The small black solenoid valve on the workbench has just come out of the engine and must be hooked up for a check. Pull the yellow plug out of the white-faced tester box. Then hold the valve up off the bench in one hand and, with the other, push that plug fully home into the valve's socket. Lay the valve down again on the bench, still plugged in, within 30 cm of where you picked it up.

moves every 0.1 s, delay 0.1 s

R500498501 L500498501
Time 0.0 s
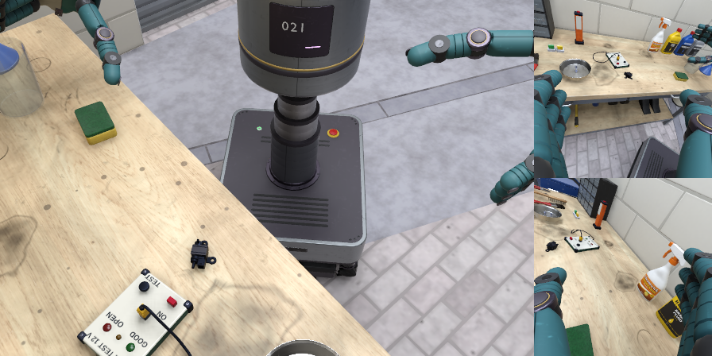C551 R401633428501521402410458490202t500381732i537616735m500616735r463616735e377506519 L572619376412536471461475588202t500620732i537383734m500383734r463383734e639496464

Ri500504499r500504499
Ri500517493r500517493
Ri500528487r500528487
Ri500537478r500537478
Ri500527482r500527482
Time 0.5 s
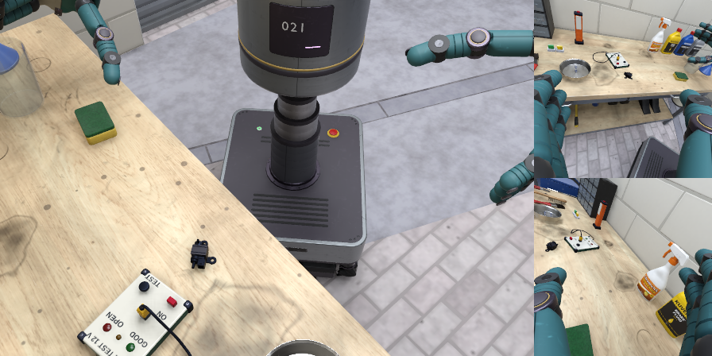C551 R401633428501521402410458490202t500381732i537644722m500616735r463644722e377505519 L572619376412537471461475588202t500620732i537383734m500383734r463383734e639496464

R501499501i500519485r500519485
Ri500510492r500510492
hold
hold
Li500497499r500497499
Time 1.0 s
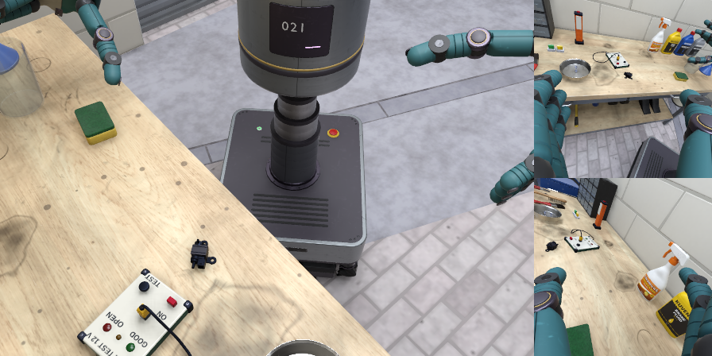C551 R401633428501521402410458490202t500381732i537664706m500616735r463664706e377506519 L572619376412537471461475588202t500620732i537383734m500383734r463383734e639496464

Li500483493r500483493
Li500472487r500472487
Li500463478r500463478
hold
Li500480485r500480485
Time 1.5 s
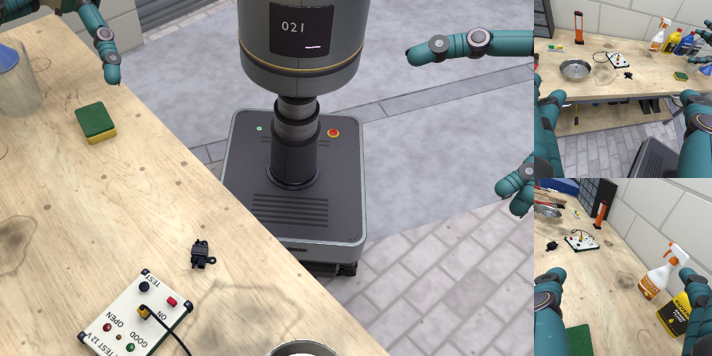C551 R401633428501521402410458490202t500381732i537664707m500616735r463664707e377506519 L572619376412537471460475588202t500620732i537346715m500383734r463346715e639496464

hold
hold
R501499500 L499500501t500499500m500501500
R505500492502499501500t500506500m500494500 L489503499499500499500t500494500m500506500
R509501482506497501500t500512500m500489500 L477507495499499498500t500488500m500512500
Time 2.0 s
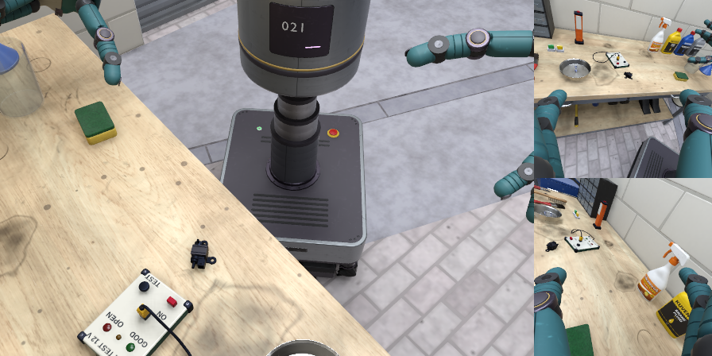C551 R402633427501522402410458489202t500382732i537664707m500615735r463664707e377505518 L570620376412537471461475588202t500618732i537336707m500385735r463337707e639496464

R514503472509496501500t500511500m500489500 L466512492499498497500t500489500m500512500
R517504465511495502500t500509499m500489499 L459516491499498496500t500490500m500511500
R519504462513495503500t500507500m500489500 L455517491498497495500t500493500m500511500
R519504461514495503500t500506500m500489500 L454516491498497495500t500494500m500511500
R520504461514494503500t500507500m500488500 L454516491498497495500t500494500m500511500
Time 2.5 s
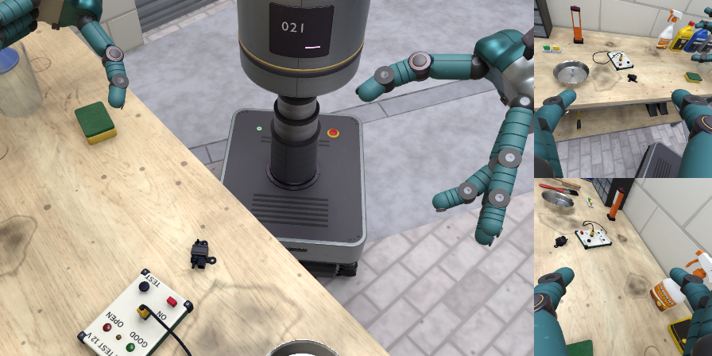C551 R410637407510540409413459473170t500397732i537664707m500596735r463664707e389494508 L548629369415541467456480588170t500603733i537337708m500405735r463337708e634499456

R520504461514494503500t500507500m500489500 L454516491498497495500t500493499m500511500
R520503461514494504500t500508500m500489500e523484485 L454516491498497495500t500492499m500511500
R520503461514495504500t500508500m500488500e520488485 L454516491498497494500t500492499m500511500
R520503460514495504500t500508499m500488500 L454517491499496494500t500492500m500512500
R520503460513494503500t500508499m500488500 L453517492499496495500t500491500m500512500
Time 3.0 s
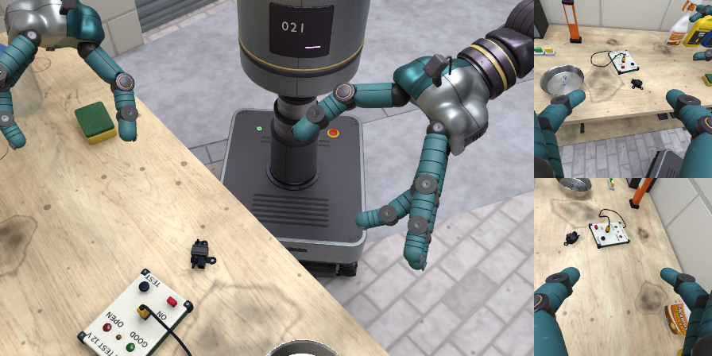C551 R421642385517562423419465453141t500408732i537664707m500577735r463664707e400487499 L522639363420547462451487586142t500592732i537337708m500422735r463337708e627505445

R520504460513494503500t500509499m500488500 L453516492498497495500t500491500m500512500
R519505461513494504500t500509500m500488500 L455516492498497495500t500490500m500512500
R518503464512495504500t500510500m500488500 L460514492498497495500t500490500m500510500
R514502469510496503500t500511500m500488500 L465512493498497496500t500490500m500505500
R512502470508496503500t500511500m500488500e476535484 L465511494498498496500t500490500m500503500
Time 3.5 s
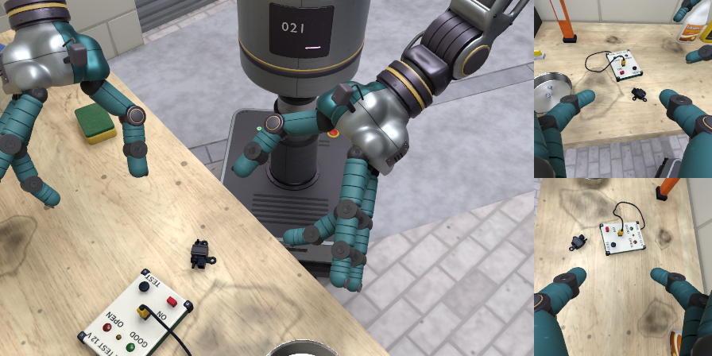C551 R432647365522579443426475437110t500421732i537664707m500559735r463664707e395496490 L499649357425551457447493584113t500579732i537337708m500438735r463337708e612511433

R513503465509496502500t500510500m500488500e484538472 L460514493498498496500t500490500m500502500
R520504459510495502500t500509500m500488500 L456516489498497495500t500490500
R521506457510494502500t500512500m500488500 L454517489498496495500t500500499m500502500
R520507458510495503500t500512500m500488500 L454516489498496495500t500492499i500502501m500515498r500502501
R520508460510495503500t500512500m500488500 L455516491497496494500t500497500i500499499m500501500r500499499e434508489
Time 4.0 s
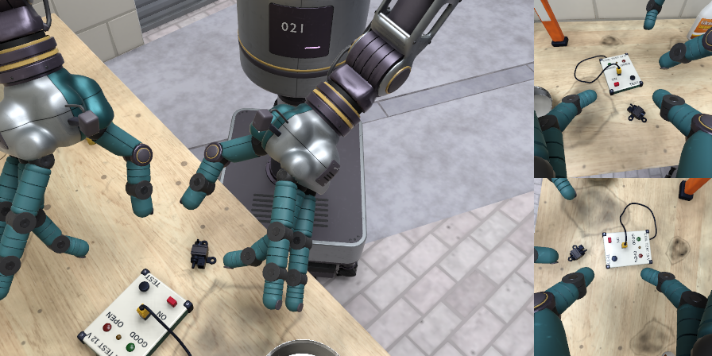C551 R441651344524590464434488426076t500437732i537664707m500541735r463664707e391519470 L475659351431554453443499582098t500569731i537338709m500443734r463338709e584515423

R521513464508496503500t500512500m500488500 L456517490497497495500t500495500m500497500e435511492
R516525474504498503500t500512500m500488500 L459521489498497496500t500497501i500496496r500496496e437516493
R510533483501499503500t500512500m500494500 L465525489498497496500i500495496r500495496e446522493
R506532491t500512500m500495500 L476526490t500498500
R504524497t500512500m500498500 L487523493i500496496r500496496
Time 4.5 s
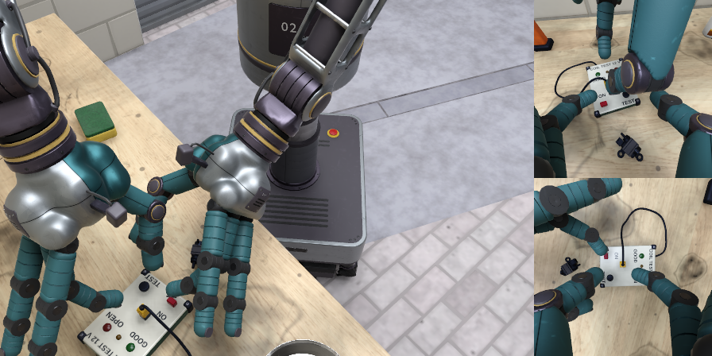C551 R448666331524594477439496421045t500454732i537664707m500527735r463664707e399537450 L455672345436558449441505581095t500564732i537337708m500440734r463337708e557525419

R501511500t500512500 L496511497
Rt500512500 L501501500
R500497502t500501499m500498499
Rt500507497i500497502m500487495r500497502
Rt500503500i500500499m500500499r500500499
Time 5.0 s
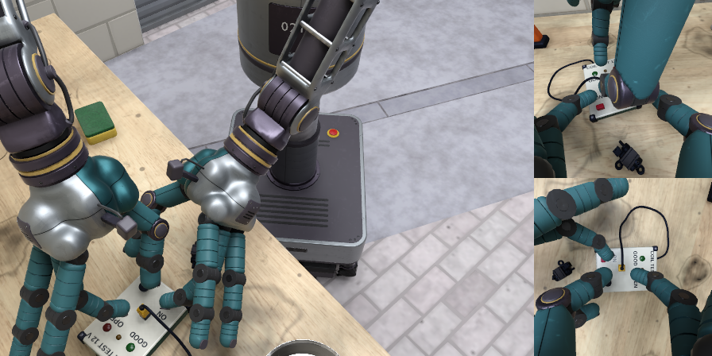C551 R448669331523594474438494422029t500466731i537663708m500523733r463663708e399538450 L453676344436557448441506580094t500563732i537336706m500440734r463336706e554528418

Rt500503501i500501499m500503501r500501499
Rt500501502 L502497501
R502497502t500500501m500502501
Rt500507498i500495505m500489497r500495505
Rt500503500i500499500m500501501r500499500 L501498501
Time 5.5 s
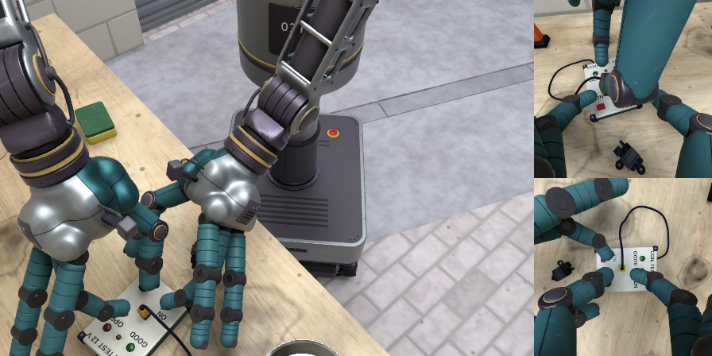C551 R448669331523594474438493422025t500469732i537664707m500523734r463664707e399538450 L453675344436557448440506580094t500563732i537336706m500440734r463336706e554527418

Ri500501499m500503501r500501499
hold
R502503500 L499504497
R504511499 L497513492
R504516498 L498517491
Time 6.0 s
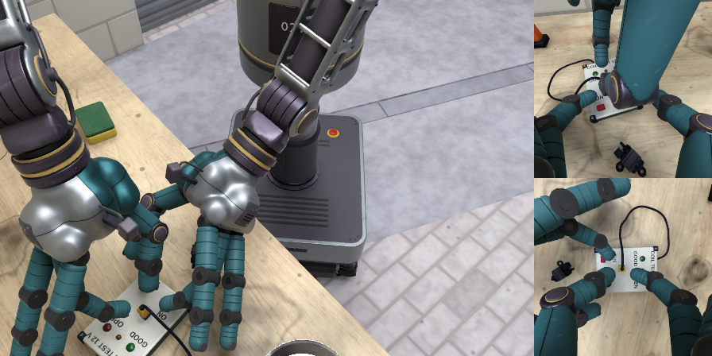C551 R449671331523594474438494422026t500472732i537665706m500526735r463665706e400540449 L452678342436558449441506580094t500563732i537336706m500440734r463336706e553531417

R503515499 L500513494
R502511500499500500500e503511494 L501509499e502516494
R502510502e503510494 L501509502e502515495
R501506501e502509495 L502510502e500514496
Re501507497 Lm500498501
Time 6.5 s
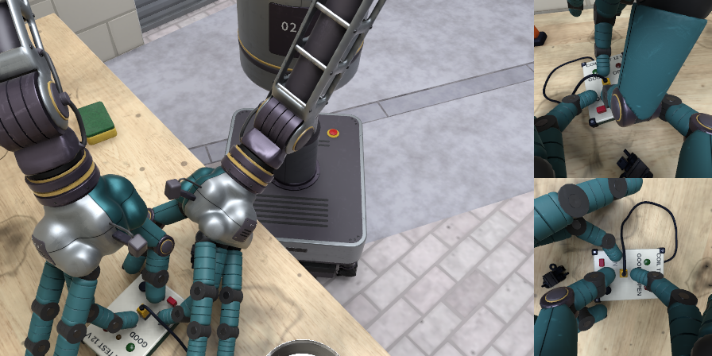C551 R450679330523594474439494421026t500472732i537665706m500526735r463665706e400544447 L452683340436556447441509580094t500563732i537336706m500441733r463336706e552536416

hold
L501508503m500497502
hold
hold
Lm500496502
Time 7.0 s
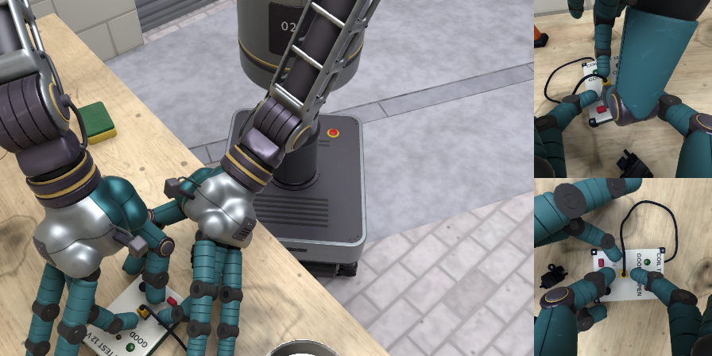C551 R449679330523594474438493421026t500472732i537665706m500526735r463665706e400544447 L452683340437556446440510580093t500563732i537336706m500441734r463336706e550536416

hold
L502507502
Lm500495502
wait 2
R501500500t500504500m500496500 Lm500494502
R501501499t500505500m500495500
Rt500505500m500495500 Lm500493502
Rt500505500m500495500
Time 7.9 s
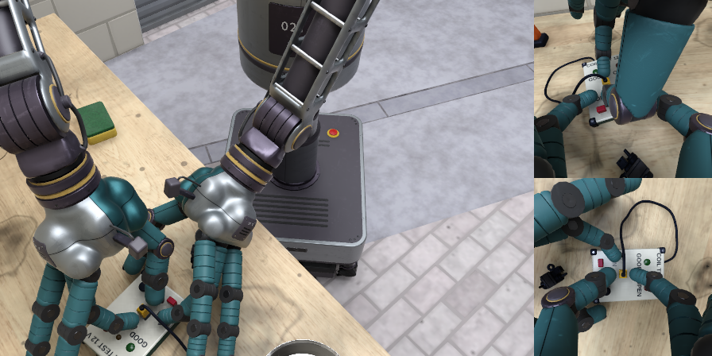C551 R449679330523594474438493421019t500475732i537665706m500522735r463665706e400545447 L452683340437556446440510580093t500563732i537336706m500441734r463336706e550535416

Rt500505500m500495500
Rt500505500m500495500 Lm500492502
Rt500501500m500499500
Rt500510496i500495504m500484493r500495504
Rt500521490i500491508m500467483r500491508 Lm500492502
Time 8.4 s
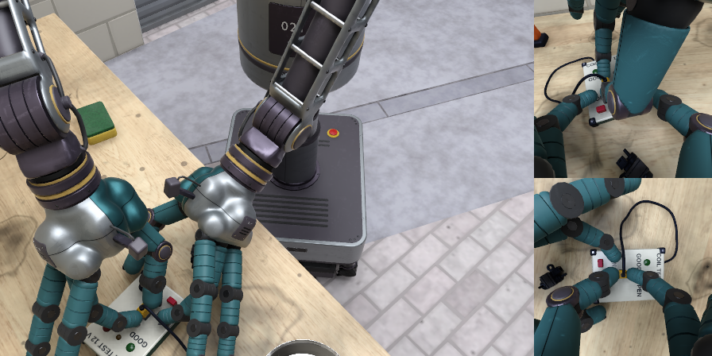C551 R449679330523594474438493422010t500479732i537664707m500518735r463664707e400545447 L452683340437556446440510580094t500563732i537336706m500441734r463336706e550535416

R501495500t500530485i500490508m500455475r500490508
R501489501i500490508m500457476r500490508 Lm500491502
R501481501i500490508m500457476r500490508
R499475501i500490507r500490507 L502506503
R490474501501501500500i500489507r500489507 L502497503
